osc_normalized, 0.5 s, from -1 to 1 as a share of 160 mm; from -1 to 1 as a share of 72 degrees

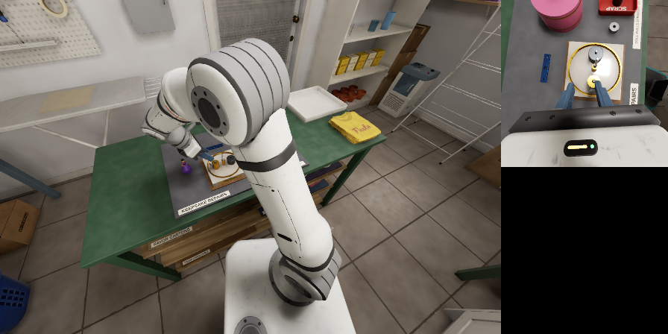R 466 281 112, 25 -43 -87, -86 -51 0, 39. Camera -1 145 603, 62 -5 -78, -7 -100 0

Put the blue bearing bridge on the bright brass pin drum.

[0.479, -0.004, -0.133, 0.214, 0.110, -0.094, 0.30]
